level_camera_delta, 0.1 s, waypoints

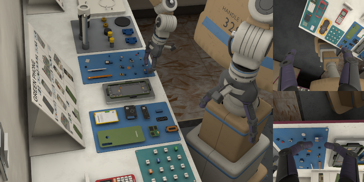R 108 1072 1260, -25 97 -4, 17 0 -99, 29, tips 0 -23 130, 0 23 130. L 259 679 619, 0 100 0, -69 0 72, 126, tips 0 75 146, 0 -74 147. Base. Camera 1096, 4 69 72, 100 -6 0

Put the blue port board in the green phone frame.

R499514499500500500499t500500500i500500500 L500500500500500500500 B500500501
